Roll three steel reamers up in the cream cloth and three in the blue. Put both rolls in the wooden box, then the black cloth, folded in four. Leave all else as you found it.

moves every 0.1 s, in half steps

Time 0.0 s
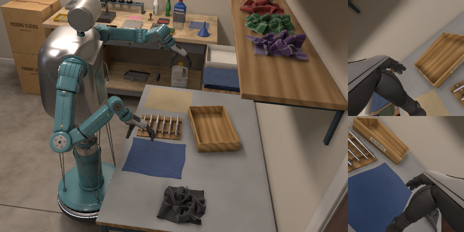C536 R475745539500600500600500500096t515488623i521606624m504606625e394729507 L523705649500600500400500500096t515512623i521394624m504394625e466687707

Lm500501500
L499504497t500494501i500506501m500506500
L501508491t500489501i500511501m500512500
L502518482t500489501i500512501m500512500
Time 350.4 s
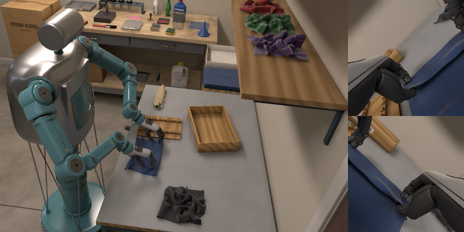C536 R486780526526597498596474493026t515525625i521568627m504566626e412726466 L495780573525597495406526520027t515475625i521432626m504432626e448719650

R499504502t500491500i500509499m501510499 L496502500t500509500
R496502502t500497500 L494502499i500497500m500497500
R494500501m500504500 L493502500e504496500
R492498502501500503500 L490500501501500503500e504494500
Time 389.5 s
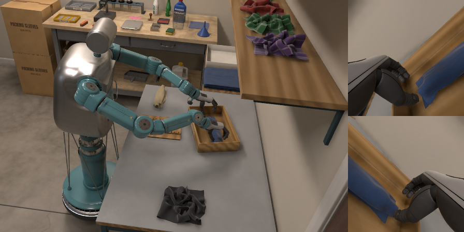C536 R580770575526597502596474510044t515517625i521576626m504577625e478730539 L573770636525597503404526489045t515483625i521423626m504423625e485723684

R482452498499500509500e505474480 L485452498499500509500
R481454500498500511500 L482454498498500511500
R486460500499500509500 L484460499499500509500
R490470501500500507500 L488470500500500507500
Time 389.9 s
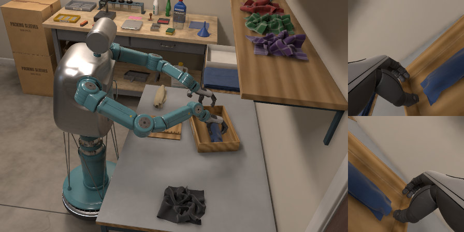C536 R576761574519598502598481510044t515517625i521576626m504577625e479725536 L569761636519598502402519489045t515483625i521423626m504423625e486719687

R493484500500500504500 L494482499500500504500
hold
R500498500
hold
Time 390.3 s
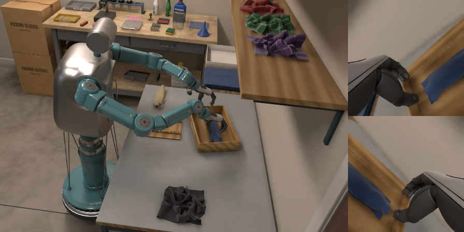C536 R575759574517598502598482510044t515517625i521576626m504577625e480724535 L568758636517598502402517489045t515483625i521423626m504423625e487717687

hold
R493500507t500495500i500506500m500506500 L496500507t500505500i500495500m500495500
R485500517499500502500t500491500i500509500m500509500 L488500516499502502500t500509500i500491500m500491500e499496525
R473500528501502503500 L477500530501504503500
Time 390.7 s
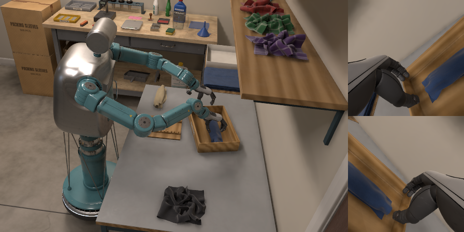C536 R573759576517599501598483510054t515513625i521581626m504582625e479725535 L567758637517599502402517490054t515487625i521419626m504419626e486717690

R462500542501504503500 L469498542501504503500
R450500554500504504500 L460500553500504504500
R441498565500504504500 L453498560500506504500
R434498572499504506500 L446500568499508506500
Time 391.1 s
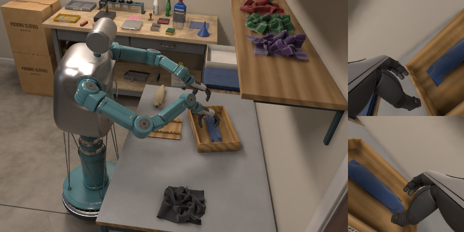C536 R563758587515599501599485507062t515508625i521585626m504585625e479728536 L559758648515599501401515493062t515492625i521415626m504415625e482718704

R430500579499506506500 L443500573499508506500
R426498581499506506500e506508532 L440498578500506507500e454490589
R425498583500506507500e506506536 L439500580500506507500
R426498581501506506500 L438500577500508507500
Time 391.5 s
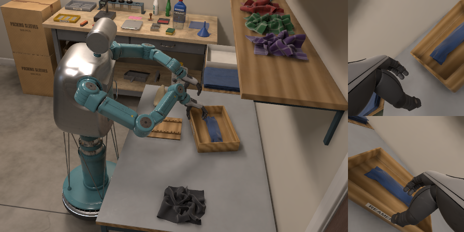C536 R548758604511599500599489503062t515508625i521585626m504585625e479730543 L546758664511599500401511498062t515492625i521415626m504415625e473717723

R427500580500504504500 L440500574500508507500
R431500573499504506500 L445498570501506506500
R437500567499504506500 L448500564500506504500
R441502565500504504500 L451502559500506504500
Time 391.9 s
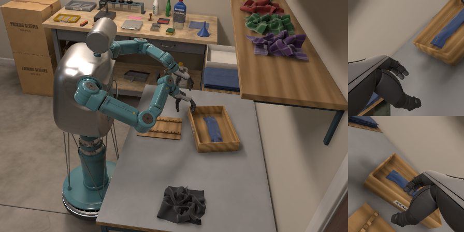C536 R533758620507600500600493500062t515508625i521585626m504585625e480733554 L534757679508600500400508504062t515492625i521415626m504415625e459715737

R441504565500504504500 L453504558500504504500
R438506565500504504500e499504556 L451506557500504504500
R437508567500504504500e501492555 L450508558500506504500
R436512569500504504500e506476551 L449512560501506506500
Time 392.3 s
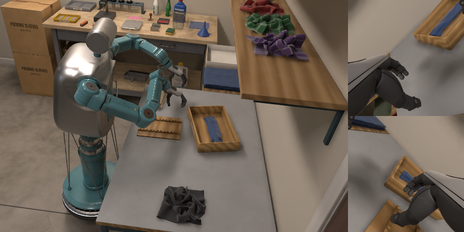C536 R520759634505600499600495497062t515508625i521585626m504585625e480733566 L523759691505600500400505508062t515492625i521415626m504415625e446711747

R437514567500504504500e509464550 L449514560501506506500
R438516565500504504500e508460552 L450518558500504504500
R439518564502504504500e504458554 L451518557500504504500
R443518559502504504500e500462554 L455520554500504504500
